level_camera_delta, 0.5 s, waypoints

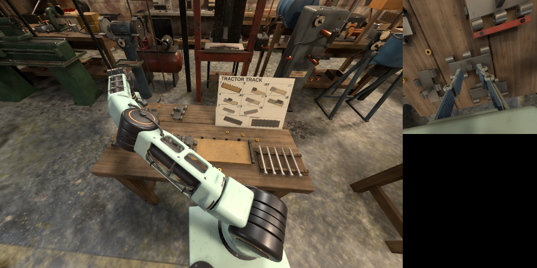R -341 558 539, 1 100 0, -9 0 -100, 40. Base. Camera 641, 0 77 64, 100 0 0

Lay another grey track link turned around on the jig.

R501543501500502500500 B500500500
